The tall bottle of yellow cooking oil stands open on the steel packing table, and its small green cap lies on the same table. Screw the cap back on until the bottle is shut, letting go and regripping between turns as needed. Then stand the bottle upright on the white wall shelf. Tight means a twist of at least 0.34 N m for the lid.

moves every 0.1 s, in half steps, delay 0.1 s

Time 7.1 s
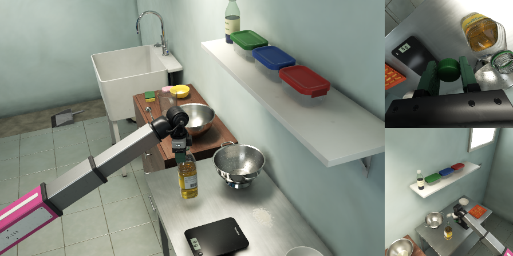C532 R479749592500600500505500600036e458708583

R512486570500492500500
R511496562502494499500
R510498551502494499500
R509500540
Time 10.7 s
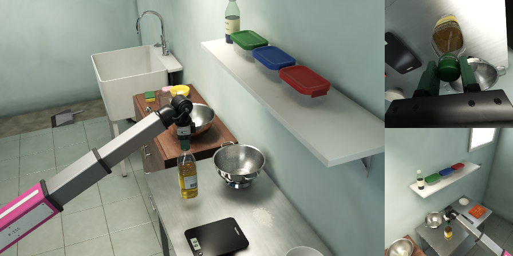C532 R483750613500600500497500600036e462709602

R500508500501568502500
R499506498501604502500
R499506498501620502500
R499506498501622502500
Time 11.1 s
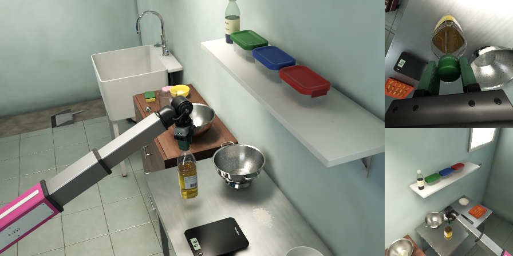C532 R483751613500600500545500590036e462710602

R499506498501620502500
R497506499501620502500
R497506499503622501500
R497506499503622501500
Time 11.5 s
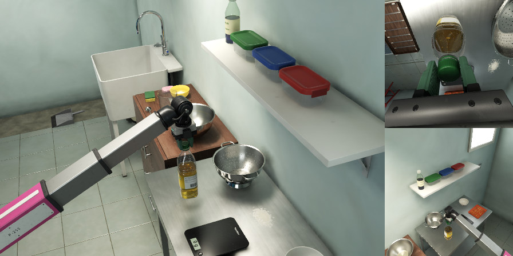C532 R483751613500600499596500527036e462710602

R499506498503620501500
R500506500503620501500
R498506501503622501500
R498504501503598501500
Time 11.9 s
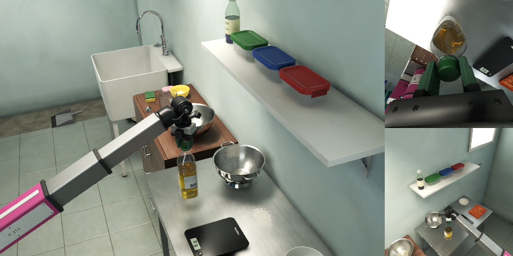C532 R483751612500600500585500447036e461710602

R500500500503552501500
R500498500503516501512
hold
hold
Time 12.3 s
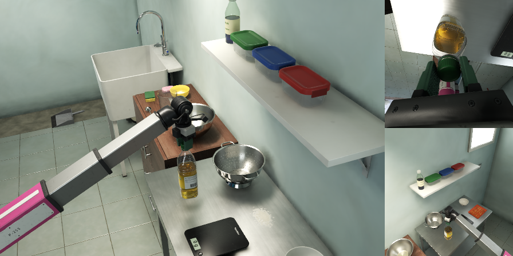C532 R483751613500600500563500422047e461710602

hold
R502498499500476500500
R502498499499432498500
R503498501499396498500
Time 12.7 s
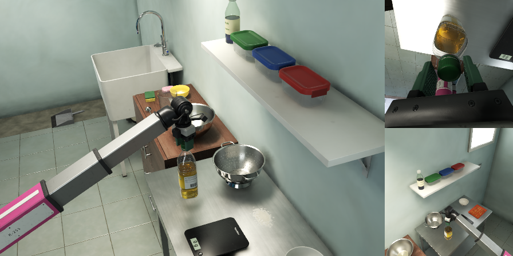C532 R483751613500600500571500430048e461710602

R500498500499382498500
R500498500500380500500
R500498500500380500500
R502498499500380500500
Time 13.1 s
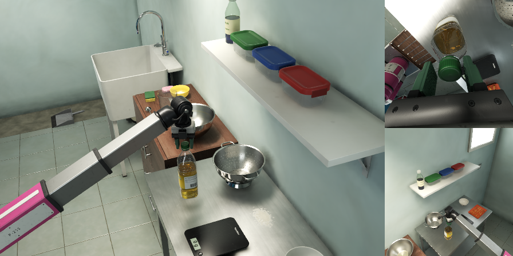C532 R483751613500600500600500503048e461710602

R502498499499380498500
R502498499499380498500
R500498500500380500500
R500500500500382500500
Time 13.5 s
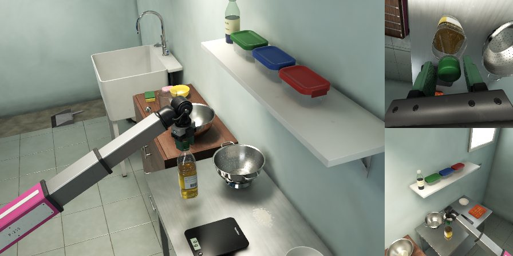C532 R483751613500600500565500576048e461710602

R499500498500382500500
R499498498500406500460
R502498499500448500460
R502498499500484500461
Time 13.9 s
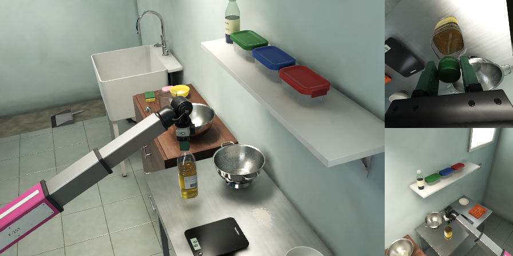C532 R483751613500600500499500600035e461710602

hold
R500500500
R500502500
R500504500500526500500
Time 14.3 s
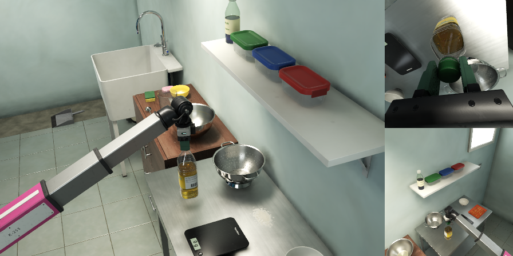C532 R483751613500600500496500600035e462710602

R500504500500570500500
R500504500501604502500
R500504500501618502500
R500504500501622502500
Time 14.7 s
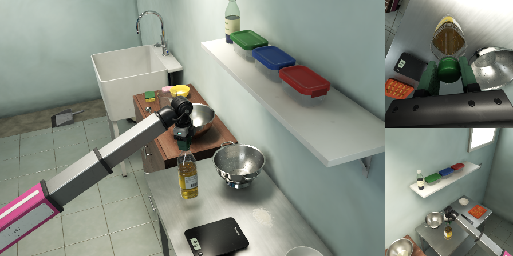C532 R483751613500600500544500590035e462710602

R499504498501622502500
R499504498501622502500
R499506498501622502500
R499506498501622502500
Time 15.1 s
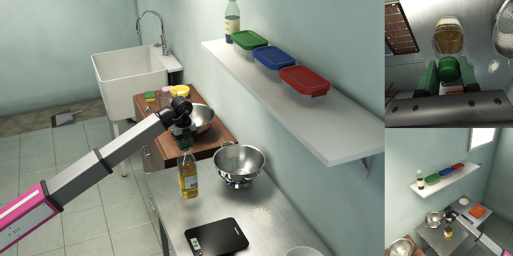C532 R483752613500600500599500517035e461711602

R499506498501620502500
R499506498501620502500
R500506500502622504500
R501504502503598501500
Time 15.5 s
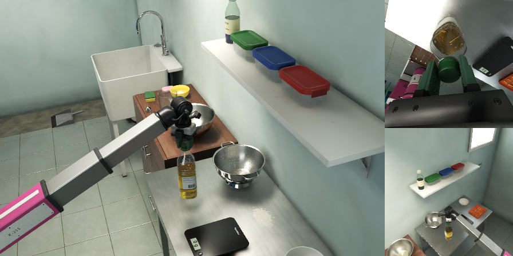C532 R483752613500600499585499448035e461711602

R500504500503552501500
R498504501503516501500
hold
hold
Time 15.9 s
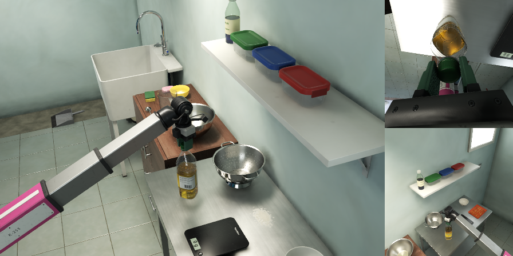C532 R483752612501600499564499423035e461711602

R498502501
R498500501503502501513
hold
R500498500
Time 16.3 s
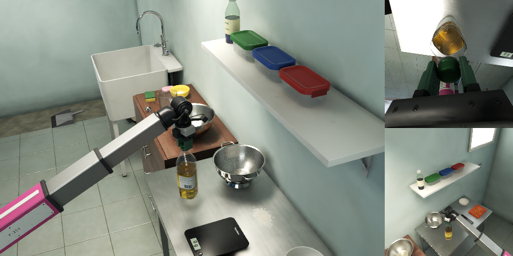C532 R483752612501600499563499422035e461711602

R500498500
R502496499501494502500
R502488499500460500500
R502478499500424500500
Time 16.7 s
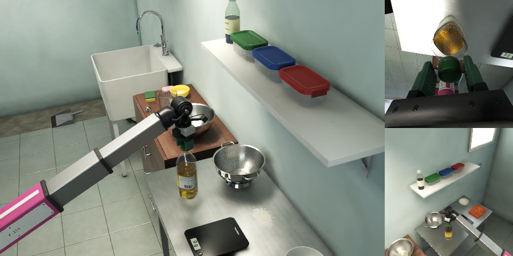C532 R483752613500600500566500425048e461711602

R501472497500402500500
R501474497500398500500
R502482499500396500500
R500492500502396499466
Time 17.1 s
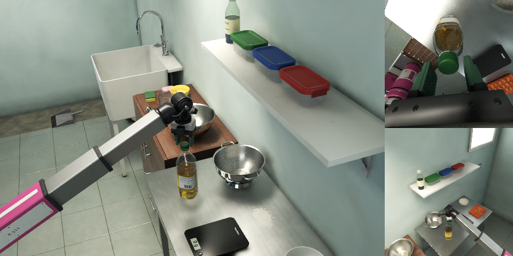C532 R483747612500600500598500481048e462707602

R500498500502396499500
R501498497499396498500
R502498499499396498500
R502498499499396498500
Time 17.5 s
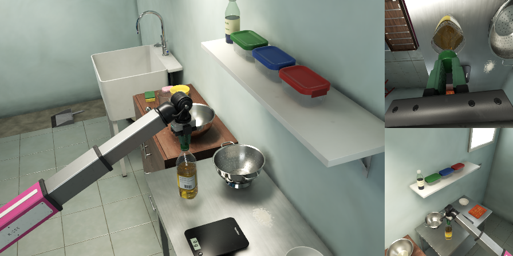C532 R483746612500600500581500559014e462706602

R500498500500398500500
R500500500500404500500
R500512500500436500500
R502522499
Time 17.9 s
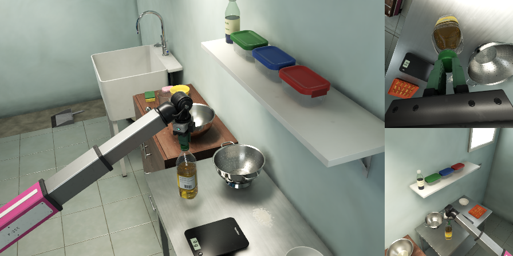C532 R483747613500600500534500594014e462706602

R502518499
R502518499500500500500
hold
hold
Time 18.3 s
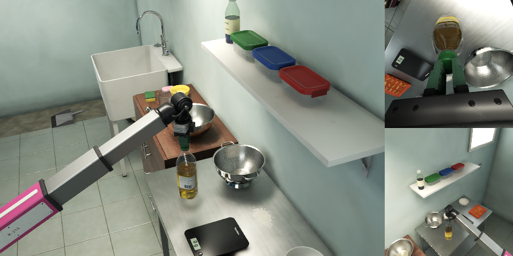C532 R483747613500600500530500596014e462707602

hold
R502518499500504500500
R502518499500524500500
R502518499500544500500
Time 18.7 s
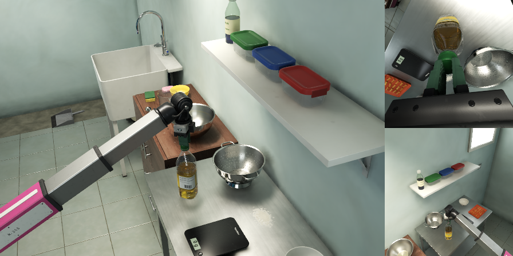C532 R483747613500600500531500595014e462707602

R502518499500538500500
R502518499500522500500
R500518500501530502500
R500518500501546502500
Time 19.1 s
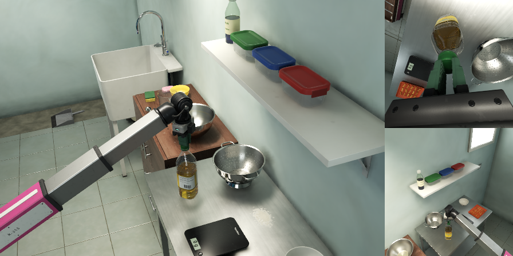C532 R483747613500600500550500587014e462707602

R500518500500538500500
R500518500500522500500
R500518500500530500500
R502518499501546502500
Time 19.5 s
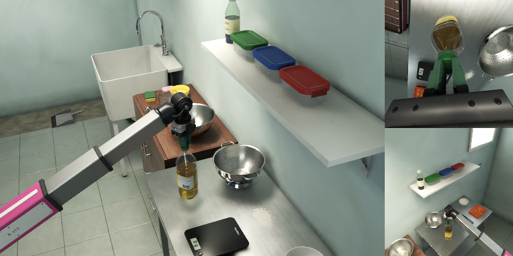C532 R483747613500600500570500572014e462707602

R502518499501540502500
R502518499500524500500
R500518500500530500500
R500518500500546500500
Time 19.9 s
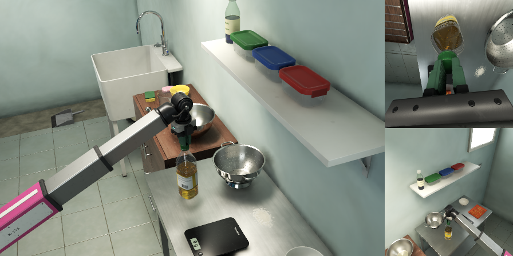C532 R483747612500600500582500558014e462707602

R500518500500540500500
R500518500500524500500
R500518500501530502500
R502518499501546502500
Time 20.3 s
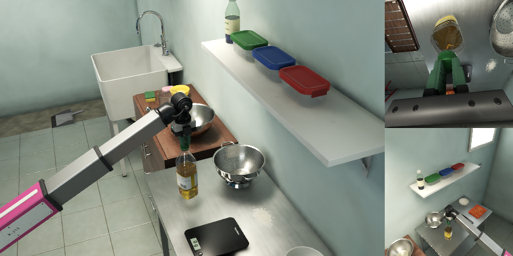C532 R483747613500600500592500539014e462707602

R502518499500540500500
R500518500500524500500
R499518498500530500500
R500518500501544502500
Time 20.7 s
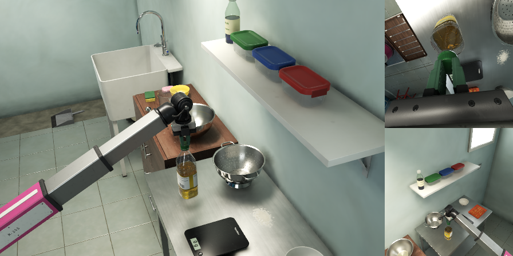C532 R483747612500600500599500514014e462707602

R500518500501538502500
R500518500500524500500
R502518499500530500500
R502518499500546500500
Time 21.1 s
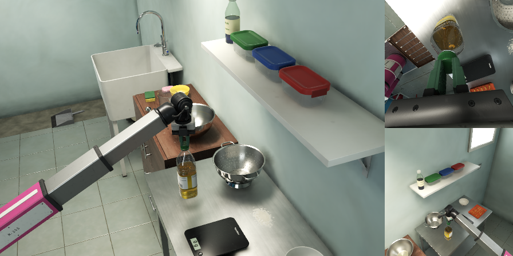C532 R483747612500600500600500496014e462707602

R500518500501538502500
R500518500500524500500
R500518500500530500500
R500518500500546500500
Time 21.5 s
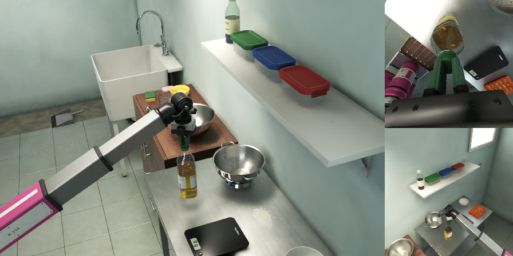C532 R483747612500600500596500471014e462707602

R500518500501538502500
R500518500501524502500
R502518499502530499500
R502518499500546500500
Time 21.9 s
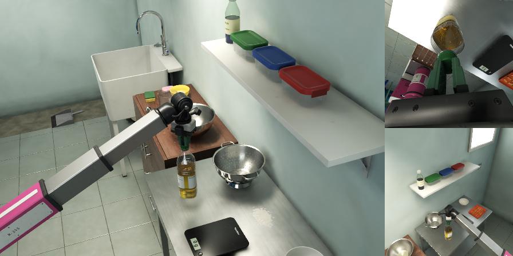C532 R483747612500600500589500455014e462707602

R502518499500538500500
R500518500501524502500
R500518500501530502500
R500518500500546500500
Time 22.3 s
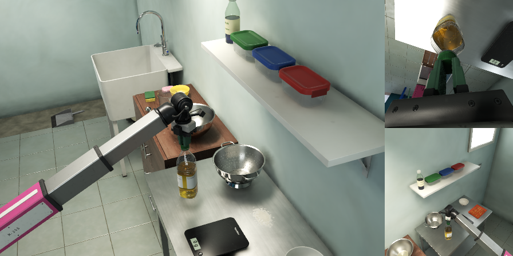C532 R483747612500600500577500436014e462707602

R500518500500538500500
hold
hold
R501518502502504499500
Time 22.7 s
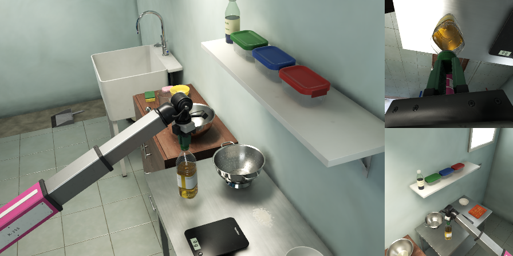C532 R483747612500600500564500423014e462707602

hold
hold
R501502502
R501490502500496500500
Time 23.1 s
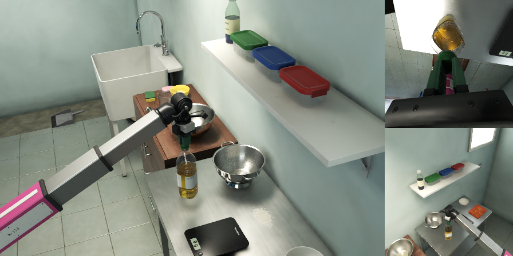C532 R483747612500600500564500423014e462707602

R501486502500464500500
R500490500500426500500
R500496500500404500500
R500498500500402500500
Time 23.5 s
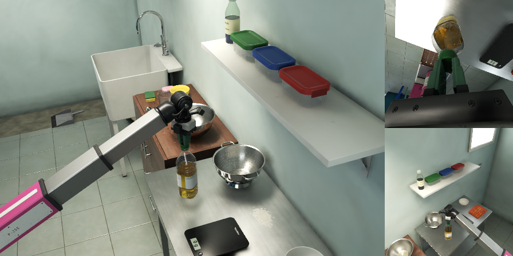C532 R483746613500600500585500448014e462705602

R502498499502402499500
R502498499502402499500
R502498499499402498500
R500498500499410498500
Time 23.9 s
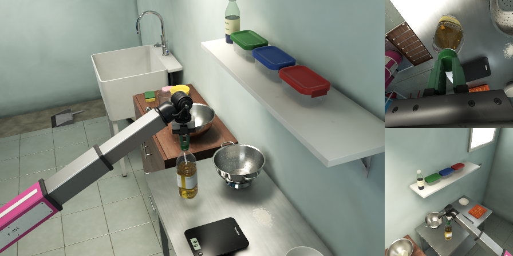C532 R483746613500600501599500514014e462705602

R500498500500440500500
hold
R502498499500496500500
hold
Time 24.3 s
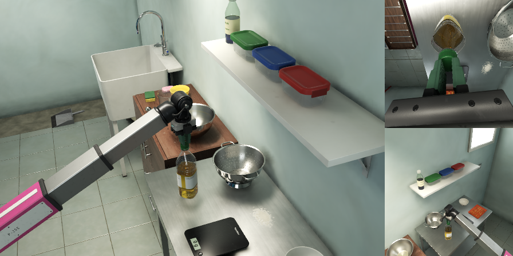C532 R483746613500600500588500547014e462705602

hold
R500510500
R500520500
R499522498
R499518498500504500500
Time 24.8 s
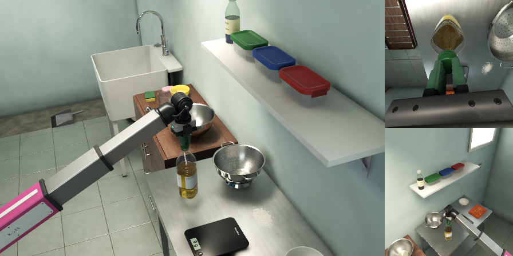C532 R483747613500600500588500547014e462707602

R499520498500530500500
R500520500501554502500
R500520500501546502500
R500520500501528502500
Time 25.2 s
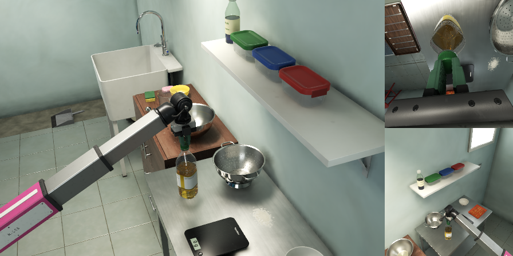C532 R483747613500600500595500530014e462707602

R502520499500536500500
R500520500501556502500
R500520500501548502500
R500520500501528502500
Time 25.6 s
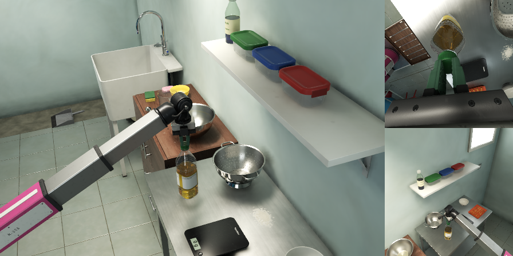C532 R483747613500600500600500504014e462707602

R500520500500536500500
R500520500500556500500
R502520499500548500500
R502520499501528502500
